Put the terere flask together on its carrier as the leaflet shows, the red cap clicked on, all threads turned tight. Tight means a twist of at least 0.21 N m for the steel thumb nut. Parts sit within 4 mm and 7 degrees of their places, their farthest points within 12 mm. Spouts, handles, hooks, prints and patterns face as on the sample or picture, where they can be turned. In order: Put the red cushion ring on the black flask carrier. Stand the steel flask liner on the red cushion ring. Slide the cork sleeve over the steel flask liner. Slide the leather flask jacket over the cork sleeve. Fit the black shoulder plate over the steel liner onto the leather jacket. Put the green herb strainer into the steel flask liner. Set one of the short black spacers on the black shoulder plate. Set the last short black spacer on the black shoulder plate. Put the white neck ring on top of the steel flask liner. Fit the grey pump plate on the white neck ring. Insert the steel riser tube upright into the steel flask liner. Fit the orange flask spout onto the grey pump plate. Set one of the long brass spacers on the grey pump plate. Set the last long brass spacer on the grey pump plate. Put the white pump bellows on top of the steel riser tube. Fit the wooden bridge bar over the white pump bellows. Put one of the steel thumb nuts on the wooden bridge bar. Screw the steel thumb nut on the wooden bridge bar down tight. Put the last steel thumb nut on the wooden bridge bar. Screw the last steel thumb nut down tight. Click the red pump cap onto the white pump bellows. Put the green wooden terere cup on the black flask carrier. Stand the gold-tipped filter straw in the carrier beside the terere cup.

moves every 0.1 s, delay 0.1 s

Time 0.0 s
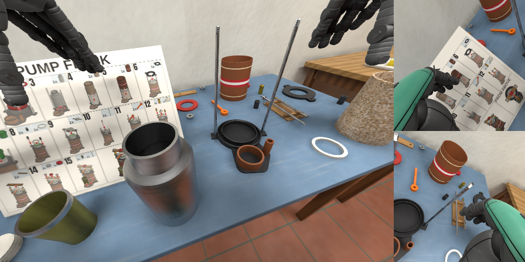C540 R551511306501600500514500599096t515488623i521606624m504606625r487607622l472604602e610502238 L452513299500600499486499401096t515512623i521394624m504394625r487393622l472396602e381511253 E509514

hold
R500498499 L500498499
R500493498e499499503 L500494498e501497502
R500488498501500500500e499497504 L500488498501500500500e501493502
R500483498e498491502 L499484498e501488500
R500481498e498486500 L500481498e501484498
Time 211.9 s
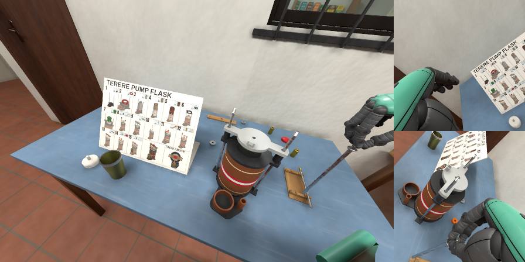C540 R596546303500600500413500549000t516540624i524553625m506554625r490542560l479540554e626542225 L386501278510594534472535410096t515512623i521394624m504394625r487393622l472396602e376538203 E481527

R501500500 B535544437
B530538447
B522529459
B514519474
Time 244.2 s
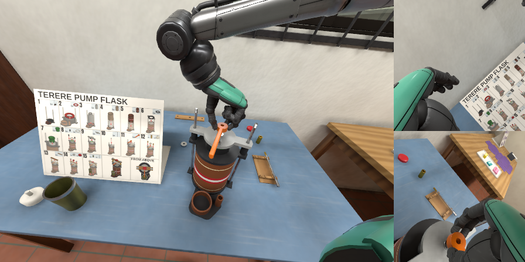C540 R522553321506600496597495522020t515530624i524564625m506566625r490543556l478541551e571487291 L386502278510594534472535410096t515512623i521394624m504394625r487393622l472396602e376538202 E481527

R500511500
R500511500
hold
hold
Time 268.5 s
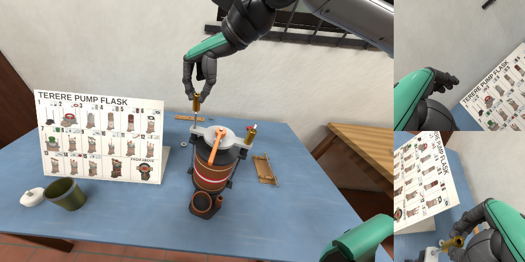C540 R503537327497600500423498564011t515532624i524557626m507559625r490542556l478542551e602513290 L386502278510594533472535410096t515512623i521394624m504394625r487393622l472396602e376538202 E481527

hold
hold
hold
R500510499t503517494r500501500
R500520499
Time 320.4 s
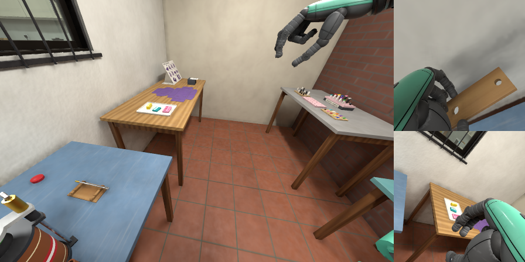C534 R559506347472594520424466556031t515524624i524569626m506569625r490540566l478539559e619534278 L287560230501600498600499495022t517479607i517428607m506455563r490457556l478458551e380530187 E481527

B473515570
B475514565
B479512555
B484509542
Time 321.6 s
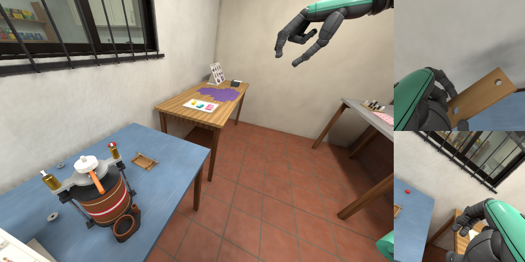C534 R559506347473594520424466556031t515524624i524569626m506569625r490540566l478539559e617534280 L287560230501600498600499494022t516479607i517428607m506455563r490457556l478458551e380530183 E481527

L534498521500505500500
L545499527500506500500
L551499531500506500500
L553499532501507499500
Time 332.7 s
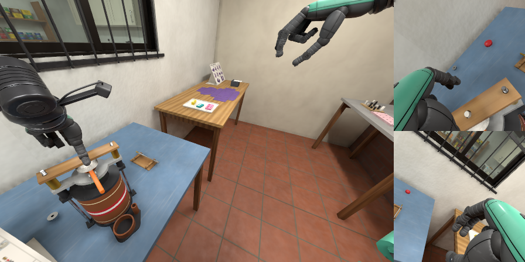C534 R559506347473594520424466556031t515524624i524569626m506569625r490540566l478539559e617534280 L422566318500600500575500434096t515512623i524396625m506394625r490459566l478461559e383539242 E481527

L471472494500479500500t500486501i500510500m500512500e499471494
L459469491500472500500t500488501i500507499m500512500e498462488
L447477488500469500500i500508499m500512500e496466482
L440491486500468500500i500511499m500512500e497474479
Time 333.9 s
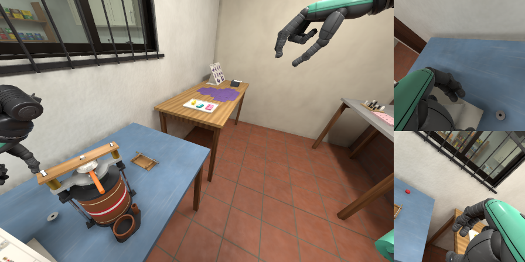C534 R559506347473594520424466556031t515524624i524569626m506569625r490540566l478539559e617534280 L380585308499600500585501553048t515486624i524423625m506423625r490460566l479461559e384521239 E481527

L492565496500469500500m500499500e508530524
L492563497500469500500
L493563497500471500500
L494559497500475500500
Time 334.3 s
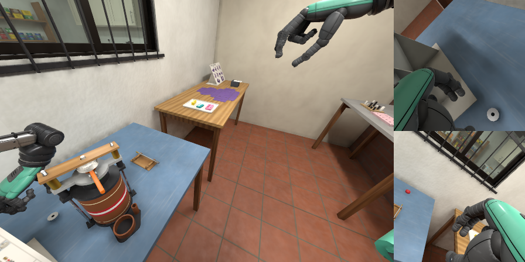C534 R559506347473594520424466556031t515524624i524569626m506569625r490540566l478539559e617534280 L376612306499600499553501585048t515485624i524422625m506422625r490460566l479461560e387534249 E481527

L496547498501484500500
L498531499501493500500
L499515500
L500505500
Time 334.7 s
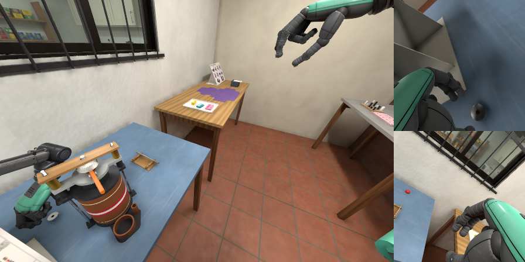C534 R559506347473594520424466556031t515524624i524569626m506569625r490540566l478539559e617534280 L375630305500600499535501594048t515485624i524422625m506422625r490460566l479461560e392546255 E481527

L500500500500500500500
hold
hold
L496509501
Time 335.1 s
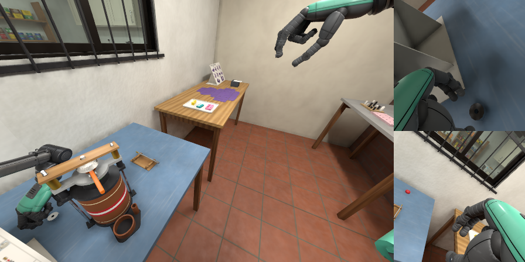C534 R559506347473594520424466556031t515524624i524569626m506569625r490540566l478539559e617534280 L375631306500600499535501594048t515485624i524422625m506422625r490460566l479461560e393547255 E481527

L493518501
L494522501
L497519501e508509507
L499511500
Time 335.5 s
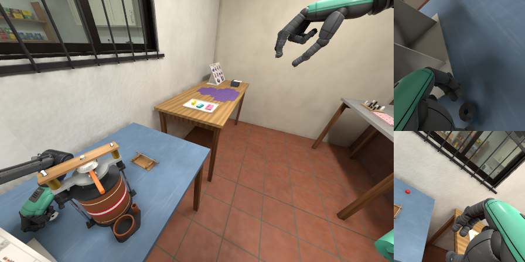C534 R559506347473594520424466556031t515524624i524569626m506569625r490540566l478539559e617534280 L373638306500600498535502594048t515485624i524422625m506422625r490460566l479461560e395551257 E481527

L500504500
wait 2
Lt500497500i500502500m500502500
Lt500495500i500505500m500504500
Lm500504500
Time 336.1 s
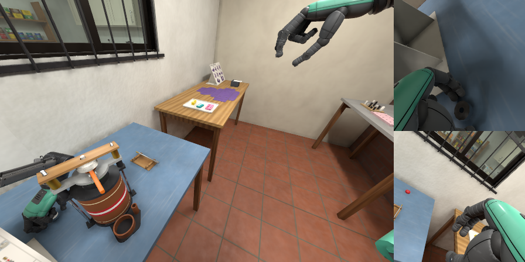C534 R559506347473594520424466556031t515524624i524569626m506569625r490540566l478539559e617534280 L373640306500600499535501594047t515484624i524422625m506422625r490460566l479461560e396552258 E481527

Lt500496500i500505500m500504500
Lt500496500i500504500m500504500
Lt500496500i500504500m500504500
Lt500496500i500504500m500504500
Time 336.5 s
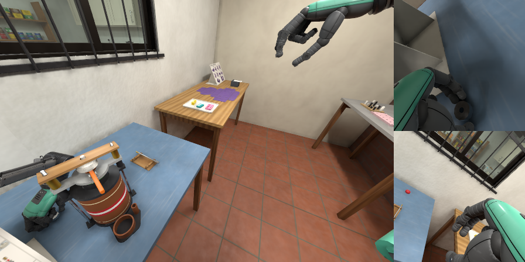C534 R559506347473594520424466556031t515524624i524569626m506569625r490540566l478539559e617534280 L373640306499600499535501594036t515479624i524429625m506428625r490460566l479461560e396552258 E481527

Lt500496500i500504500m500504500
Lt499496500i500504500m500504500
Lt499496500i500504500m500504500
Lt500496500i500502500m500504500
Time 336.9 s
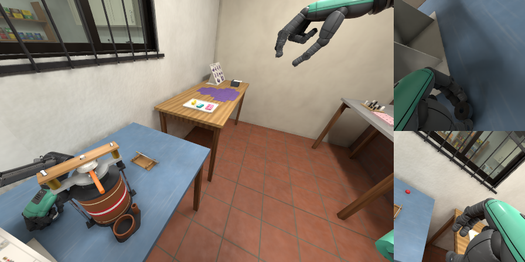C534 R559506347473594520424466556031t515524624i524569626m506569625r490540566l478539559e617534280 L373640306499600499535501594026t515474624i524433625m506433625r490460566l479461560e396552258 E481527

Lt500501500i500499500m500504500
Lt501490498i499505499m500503499r500500499l500500499
Lt502479493i499510497m500508496r500500497l501500497
Lt502477493i499510497
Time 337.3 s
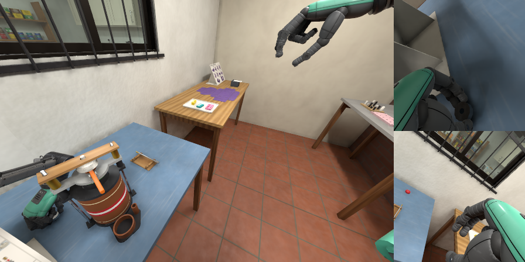C534 R559506347473594520424466556031t515524624i524569626m506569625r490540566l478539559e617534280 L373640306499600499535501594024t515474625i524435625m506435625r490460566l479461560e396552258 E481527

Lt502480494r500500497l501499497
L500498500t502480494i498511497m499509497r500500497l501500497
L500490500m499510497r500500497l500500498
L500480500t502479494r500500497l500500498
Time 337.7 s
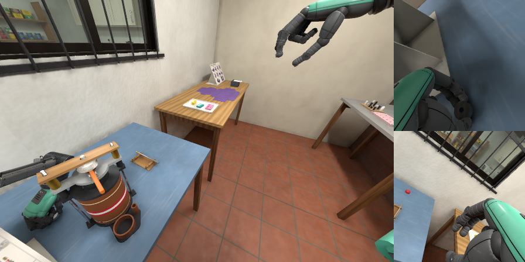C534 R559506347473594520424466556031t515524624i524569626m506569625r490540566l478539559e617534280 L373640306500600499535501594021t515472624i524435625m506435625r490460562l479461556e396552258 E481527

L500476499t502479493i498512496m500510496r500500497l500500498
L500477499t502478493l500499498
L500485500t502475491i498514496m500511495r500499497l500499498
Lt503473490m500513495
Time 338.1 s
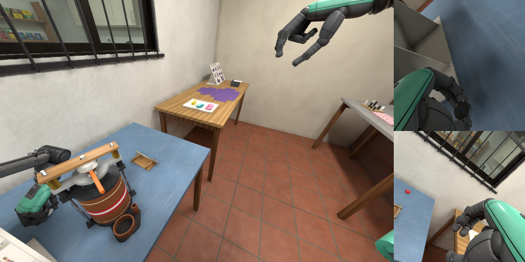C534 R559506347472594520424466556031t515524624i524569626m506569625r490540566l478539559e617534280 L373631306499600499535501594021t515471624i524435625m506436625r490460559l479460553e393547256 E481527

Li498515495l500499499
Lr500499499l500499499
L500498499m499513494
L502489500500504500500
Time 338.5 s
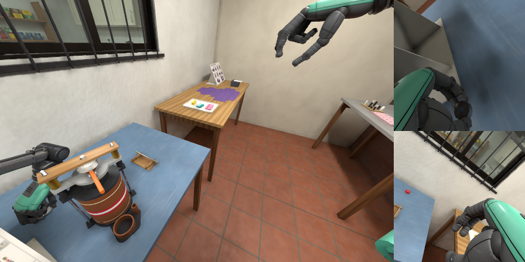C534 R559506347473594520424466556031t515524624i524569626m506569625r490540566l478539559e617534280 L373630306500600499535501594020t515471624i525436625m506436625r490459557l478459551e393547255 E481527

L505477502501509500500r499498499l500499500
L508461503501515500500e490473490
L511449504500520501500
L513441504500523501500
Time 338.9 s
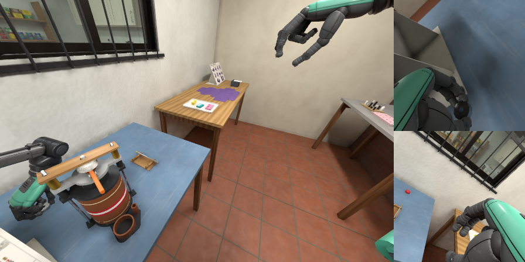C534 R559506347473594520424466556031t515524624i524569626m506569625r490540566l478539559e617534280 L375621307500600500546501589020t515471624i525436625m505436625r490457556l478458551e390541252 E481527

L513440504500525500500
L513439505500525500500e494470484
L513439505500525501500e496472485
L513439504500525501500e498473485
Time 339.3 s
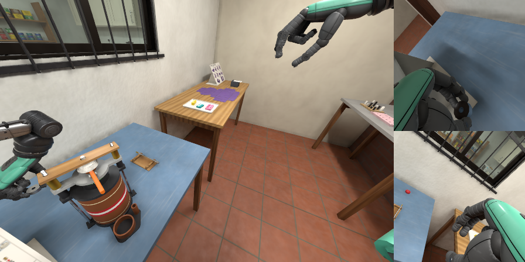C534 R559506347473594520424466556031t515524624i524569626m506569625r490540566l478539559e617534280 L380596309499600500574500567020t515471624i525436625m505436625r490457556l478458551e386528246 E481527

L513439505501524500500e500470484
L514439505501524500500e503468485
L517441506500525500500e504472486
L529454511500527500500e507479496
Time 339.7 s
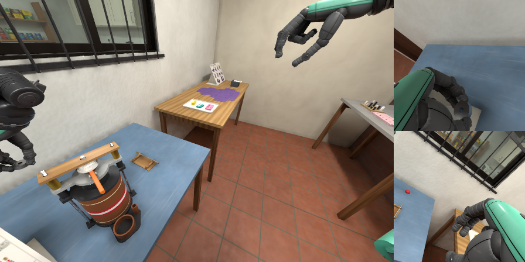C534 R559506347472594520424466556031t515524624i524569626m506569625r490540566l478539559e617534280 L386570312499600502593500537020t515471624i525436625m505436625r490457556l478458551e386515239 E481527

L542469517500528500500e509485504
L552484522501527500500e512489513
L556495524501525500500e514492518
L558500524500525500500e517492521
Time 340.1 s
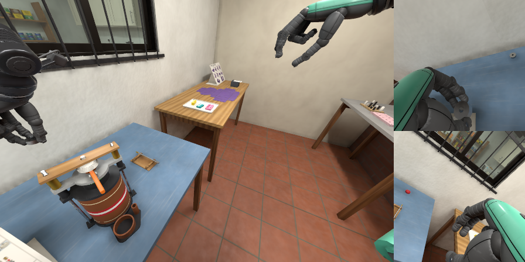C534 R559506347473594520424466556031t515524624i524569626m506569625r490540566l478539559e617534280 L402556318500600503600500498020t515471624i525436625m505436625r490457556l478458551e390508240 E481527

L557502524500525500500e517496522
L556504524501525499500e517499522
L550508522500523499500e516500520
L533514515500516499500e510503514
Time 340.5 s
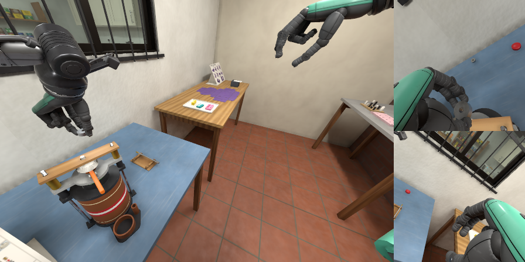C534 R559506347473594520424466556031t515524624i524569626m506569625r490540566l478539559e617534280 L426556328501600502593500462020t515471624i525436625m505436625r490457556l478458551e397506249 E481527

L515519507501508499500e503506508
L504515502
Li496515495
hold
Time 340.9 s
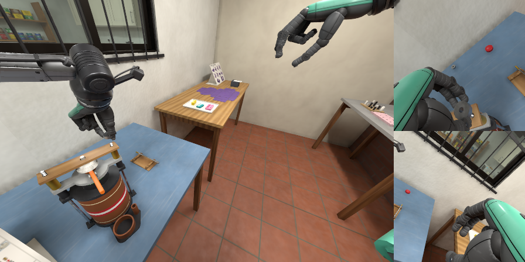C534 R559506347472594520424466556031t515524624i524569626m506569625r490540566l478539559e617534280 L435563333502600502586500448020t515471624i525436625m505436625r490457556l478458551e400507253 E481527

hold
L499506499500500501500
L497512498
L497514498500500501500
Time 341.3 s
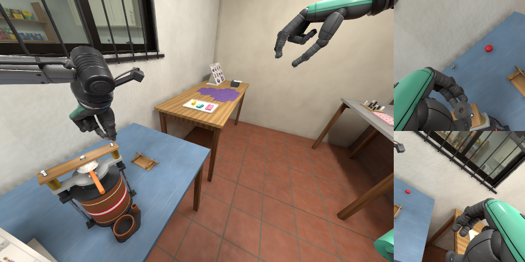C534 R559506347472594520424466556031t515524624i524569626m506569625r490540566l478539559e617534280 L435564333501600503586500448020t515471624i523436625m505436625r490457556l478458551e400508254 E481527

L499510499
L500506500
hold
hold
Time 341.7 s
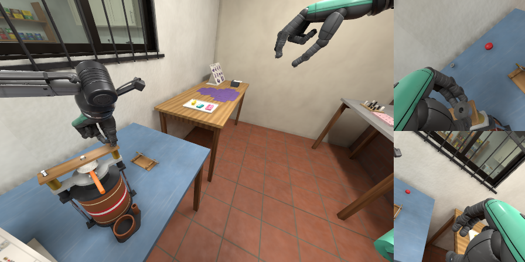C534 R559506347473594520424466556031t515524624i524569626m506569625r490540566l478539559e617534280 L434569332500600503586501448020t515471624i523436625m505436625r490457556l478458551e399510254 E481527

hold
L500501500500499501500
L501503500
L501502500500500501500
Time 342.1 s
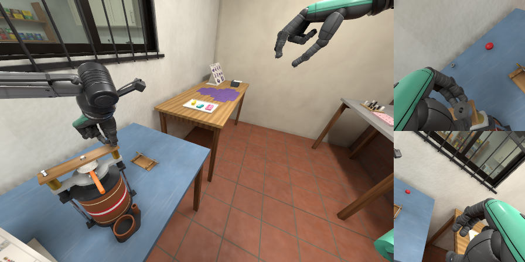C534 R559506347473594520424466556031t515524624i524569626m506569625r490540566l478539559e617534280 L434569332500600503586502449020t515471624i523436625m505436625r490457556l478458551e399510255 E481527

L500501500
hold
hold
L500501500500511500500t501475491i498514495m501511495
L499500501500524500500t501477492e484502483
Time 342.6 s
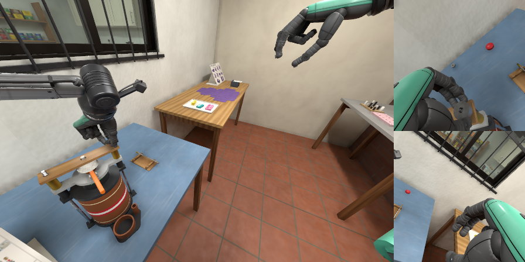C534 R559506347472594520424466556031t515524624i524569626m506569625r490540566l478539559e617534280 L434569332499600503586502449020t515471624i523436625m505436625r490457556l478458551e400510255 E481527

L499500501500539500500i498513496m501510496
L499501501500550500500t502478493
L500501501500555499500i498512496e472517466
L500501502500555499500t502478493m501509496
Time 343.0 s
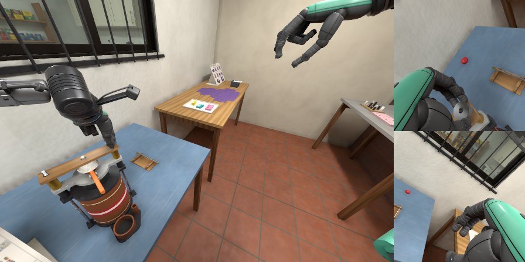C534 R559506347472594520424466556031t515524624i524569626m506569625r490540566l478539559e617534280 L434570332501600502550501413020t514472624i524437625m506436625r490457556l478458551e390513245 E481527

L500500502501552499500
L500500502501549499500
L501500503501548499500
L501500503501547499500t503478493i498510496m499508497
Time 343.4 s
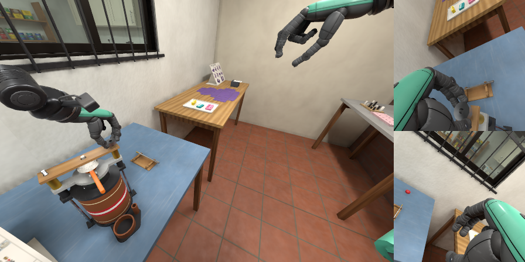C534 R559506347473594520424466556031t515524624i524569626m506569625r490540566l478539559e617534280 L435569332503600500477500403021t514473624i524437625m507436624r490457556l478458551e383521237 E481527

L501500503500548499500
L502500502500552499500i498510497
L503500502500555499500t500478493
L503500502500556499500e528509543
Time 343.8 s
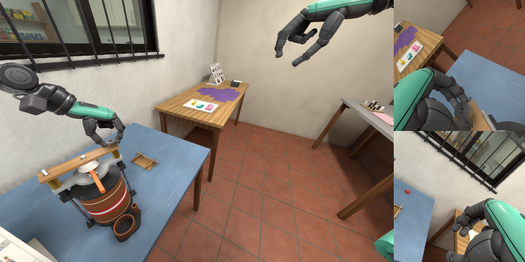C534 R559506347473594521424466556031t515524624i524569626m506569625r490540566l478539559e617534280 L435570333502600498419500441021t516473624i524437625m506437624r490457556l478458551e385529244 E481527

L504500502500557499500
L504500501500557499500e545500548
L504500501499554499500e550497543
L504500500499543500500e544497534
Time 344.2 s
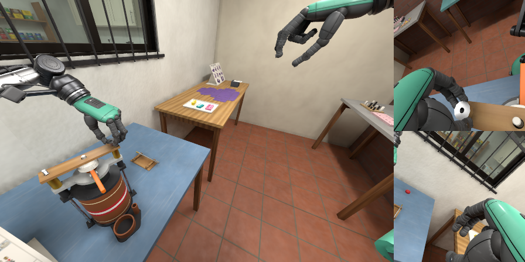C534 R559506347473594521424466556031t515524624i524569626m506569625r490540566l478539559e617534280 L435570333501600496402501518021t517472624i524436625m506437624r490457556l478458551e399531262 E481527

L503500500499530500500e533498521
L503500500499516500500
Lt498479493i497512496
hold
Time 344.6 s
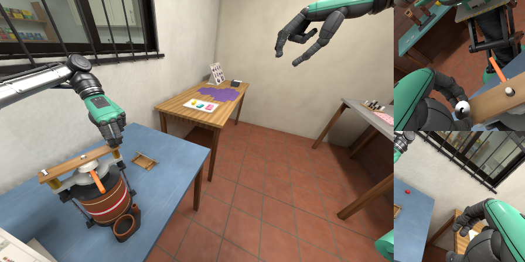C534 R559506347473594520424466556031t515524624i524569626m506569625r490540566l478539559e617534280 L435569332500600495419503559021t517472624i524436625m506437624r490457556l478458551e412530271 E481527

hold
L501499500500499500500t498486496i499508497m500505498
L500499500500498500500t500497500i500502500m500501500
L500499500500494500500t500501500i500499500m500499500
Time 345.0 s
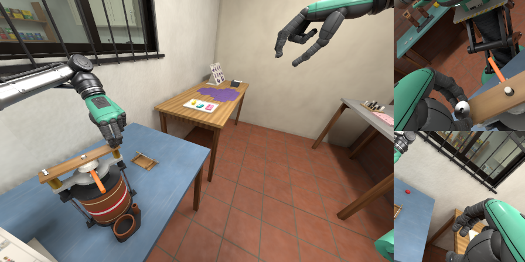C534 R559506347473594520424466556031t515524624i524569626m506569625r490540566l478539559e617534280 L435569332499600495420502559021t516472624i523436625m506437624r490457556l478458551e412530272 E481527

L502499500500487500500t500501500i500499500m500499500
L502499500501475500500t500502500i500499500m500498500
L501498500501464500500t500502500i500498500m500497500
L500498500502456501500t499505499i500493500m500493500r500501502l500501501e459500463
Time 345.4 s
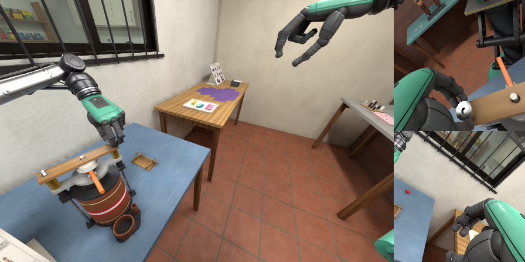C534 R559506347472594520424466556031t515524624i524569626m506569625r490540566l478539559e616534280 L435569332499600496409501542026t517476625i524434625m506435625r490457556l478458551e406531267 E481527

L500498500502450501500t499505499r501504504l501502505
L500498499501448500500m500495501r500501505l500501503e465493457
L500498500501447500500t499501500r500501503l501501505
L500499500501447500500t499499500r500499504l500500503
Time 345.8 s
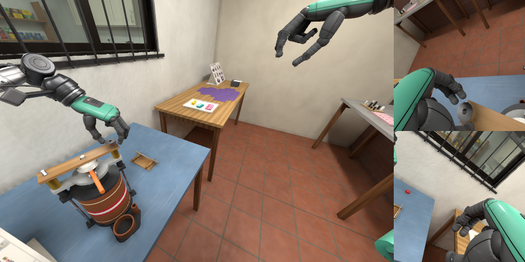C534 R559506347472594520424466556031t515524624i524569626m506569625r490540566l478539559e617534280 L435569333499600498403499475038t516481624i524427626m506428625r490460560l478460554e390530252 E481527

L499500499501447500500
L499500499501448500500r500500503l500500502e493482477
L500499499500450500500
L500499499500450500500r500500502
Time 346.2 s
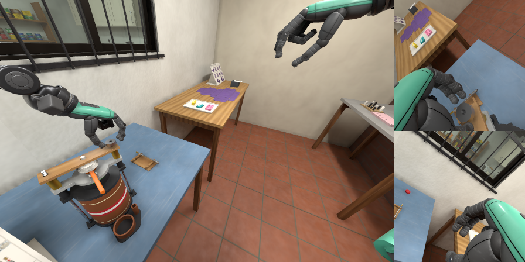C534 R559506347473594520424466556031t515524624i524569626m506569625r490540566l478539559e617534280 L435569333499600499447498415038t515480624i524427626m506427626r490459564l478460558e383524239 E481527

L500500500500450500500r500500502l501501501e510477506
L499500500501449500500r500501501
L499499499500447500500
L499500499500446501500
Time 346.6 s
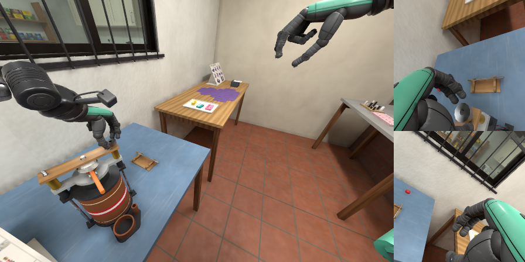C534 R559506347473594520424466556031t515524624i524569626m506569625r490540566l478539559e617534280 L435569333500600499516499401038t515480624i524427626m506427626r490459566l479461559e387515240 E481527

L500500499500447501500e532483534
L500500499499447501500
L501500499499447501500
L501500499499447500500e538497534
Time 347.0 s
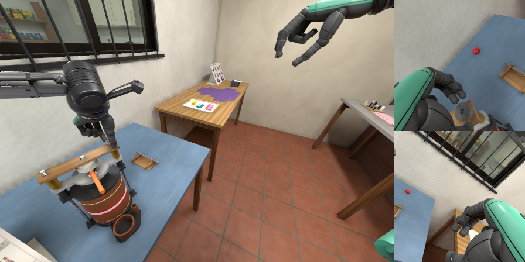C534 R559506347473594520424466556031t515524624i524569626m506569625r490540566l478539559e617534280 L434569332500600500580500440038t515480624i524427626m506427626r490460566l479461559e398509253 E481527

L501501498499447500500e541493529
L502500498499455500500e538491522
L502500499499466501500e530494515
L501499499499480500500
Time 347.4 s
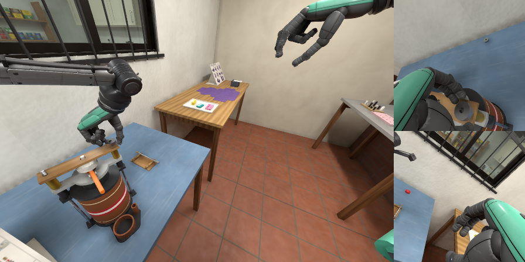C534 R559506347473594520424466556031t515524624i524569626m506569625r490540566l478539559e617534280 L434569332500600500600500509038t515480624i524427626m506427626r490460566l479461559e414507264 E481527

hold
hold
hold
L499501500
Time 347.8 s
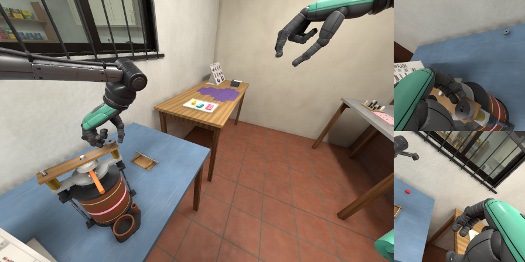C534 R559506347473594520424466556031t515524624i524569626m506569625r490540566l478539559e617534280 L435569332500600499597501526038t515480624i524427626m506427626r490460566l479461559e418506266 E481527

L498501501
hold
hold
hold
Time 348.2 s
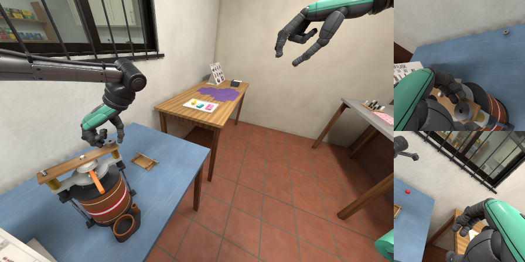C534 R559506347472594520424466556031t515524624i524569626m506569625r490540566l478539559e617534280 L434569332500600499597501526038t515480624i524427626m506427626r490460566l479461559e418506266 E481527

Lt500498501i500503500m500504500
Lt500496501i500505500m500506500
Lt500496500i500505500m500506499
Lt500494500i500506500m500506500
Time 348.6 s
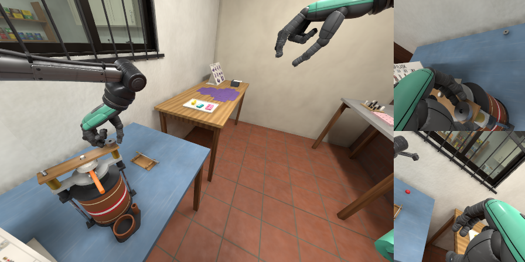C534 R559506347473594520424466556031t515524624i524569626m506569625r490540566l478539559e617534280 L434569332500600499597501526031t515477625i524431626m506432626r490460566l479461559e418506267 E481527

Lt500495500i500506500m500505500
Lt500495500i500506500m500505500
Lt500496499i500502499m500502499
Lt501488496i499505498m500505497r500499498l500500498
Lt502480494i498509497m500509496r500500497
Lt502478493i498510497m500510496r500500497l501500497
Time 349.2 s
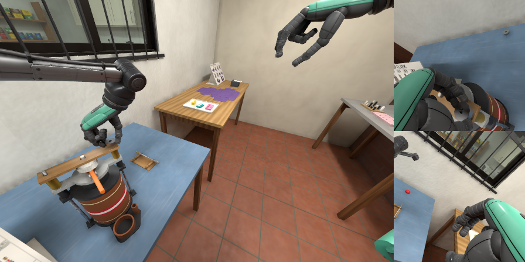C534 R559506347473594520424466556031t515524624i524569626m506569625r490540566l478539559e617534280 L434569332500600499597501526023t515473624i524435625m506436625r490460565l479461559e418506266 E481527

L500499500500501500500i498511497m500510496r500500497
L500499500500511500500r500500497l501499498
L499499501500523500500r500500497l500500498
L499499501500536500500r500500497l500500498e480491482
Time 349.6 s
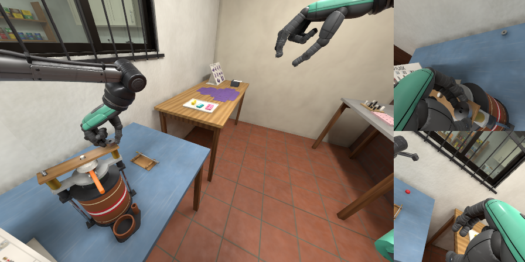C534 R559506347473594520424466556031t515524624i524569626m506569625r490540566l478539559e616534280 L434569332500600499598501520021t515472624i524436625m506436625r490460561l479461556e417506266 E481527

L499499502500546500500
L500500502500550500500r500499497l500499498e468494471
L500500502501551499500
L500499502501552499500e465505467
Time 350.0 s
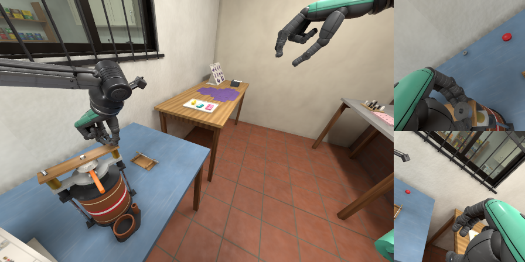C534 R559506347472594520424466556031t515524624i524569626m506569625r490540566l478539559e616534280 L434569333499600498592500460021t515472624i524436625m506436625r490460558l479460553e406503257 E481527

L501500502500552499500r499499499l500499499
L501500502500551500500
L502500502500551499500e473519473
L502500502500551499500r500498499l500499499
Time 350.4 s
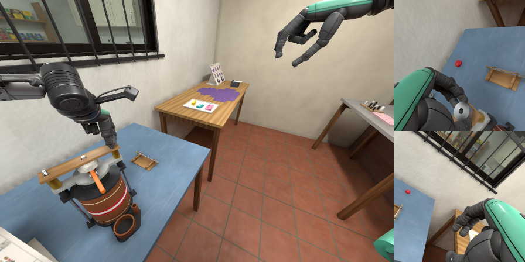C534 R559506347472594520424466556031t515524624i524569626m506569625r490540566l478539559e617534280 L435570333499600498540499408021t515473624i524437625m506437625r490458557l478459552e392508244 E481527

L502500502501550499500
L502499502501548499500
L502499502500547499500
L502499501500548499500
